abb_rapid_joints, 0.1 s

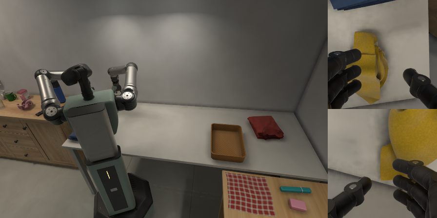R joints 109 17 -125 72 -60 22 58, 671 -147 114, 11 5 -99, 1 100 6, 27, tips 0 -23 145, 23 22 147, 0 22 147, -23 21 147. L joints 120 18 -122 97 -60 23 33, 563 74 173, 6 -7 -100, 71 71 0, 54, tips 0 37 145, 23 -35 147, 0 -35 147, -23 -35 146. Torso joints 676. Base. Camera -1057 -232 1108, 79 -18 -58, -26 -96 -7
T_ROB_R: MoveAbsJ [108.8,17.3,-125.1,72.4,-60.3,22.0,58.5], vmax, fine, tool0;
T_ROB_R: g_MoveTo 26.9;
T_ROB_R: Set_thumb [0.0,-22.9,144.7];
T_ROB_R: Set_index [23.0,21.7,147.0];
T_ROB_R: Set_middle [0.0,21.6,146.9];
T_ROB_R: Set_ring [-23.0,21.2,146.9];
T_ROB_L: MoveAbsJ [120.3,18.1,-121.5,96.7,-60.5,23.2,33.5], vmax, fine, tool0;
T_ROB_L: g_MoveTo 54.4;
T_ROB_L: Set_thumb [0.0,36.6,145.1];
T_ROB_L: Set_index [23.0,-35.2,146.6];
T_ROB_L: Set_middle [0.0,-35.5,147.0];
T_ROB_L: Set_ring [-23.0,-35.1,146.4];
Set_torso [675.6];
Set_base [0.0,0.0,0.0];

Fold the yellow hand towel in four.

T_ROB_R: MoveAbsJ [104.6,14.0,-125.4,63.6,-58.9,23.0,59.0], vmax, fine, tool0;
T_ROB_R: g_MoveTo 28.0;
T_ROB_R: Set_thumb [0.0,-24.1,145.0];
T_ROB_R: Set_index [23.0,21.6,147.2];
T_ROB_R: Set_middle [0.0,21.6,147.1];
T_ROB_R: Set_ring [-23.0,22.1,147.1];
T_ROB_L: MoveAbsJ [118.6,15.5,-122.6,93.3,-58.9,23.6,28.2], vmax, fine, tool0;
T_ROB_L: g_MoveTo 55.2;
T_ROB_L: Set_thumb [0.0,37.1,145.1];
T_ROB_L: Set_index [23.0,-35.6,146.6];
T_ROB_L: Set_middle [0.0,-35.9,147.1];
T_ROB_L: Set_ring [-23.0,-35.5,146.4];
Set_base [-0.3,-0.1,0.0];
